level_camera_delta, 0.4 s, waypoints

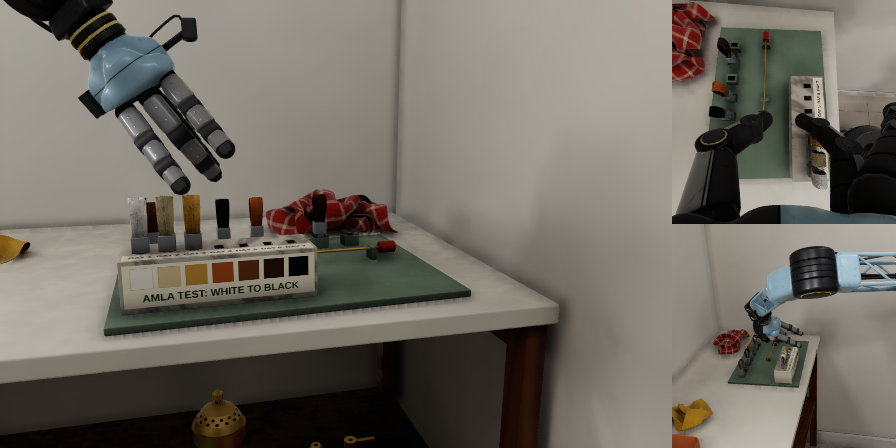R -166 78 713, 59 79 14, 25 -1 -97, 30, tips 0 -28 176, 30 124 157, 0 26 178, -30 124 157. Camera 246, 0 22 98, 100 0 0

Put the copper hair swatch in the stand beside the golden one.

R528511639500499501501t500500500i500499501m500501500r500500500
